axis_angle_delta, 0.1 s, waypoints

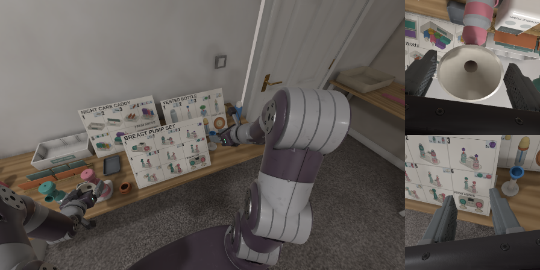R 443 -272 317, 73 26 -63, 34 -94 1, 46. L 491 303 168, 87 -1 -50, -1 100 -3, 94. Base. Camera 17 -30 814, 65 -27 -71, -38 -93 0

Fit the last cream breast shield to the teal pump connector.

right position: 0.0 0.0 0.0; rotation: 0.61 0.29 -0.74 0.5
left position: -1.0 0.0 0.6; rotation: -0.05 0.21 0.98 0.3
base: 0.0 -0.1 0.0
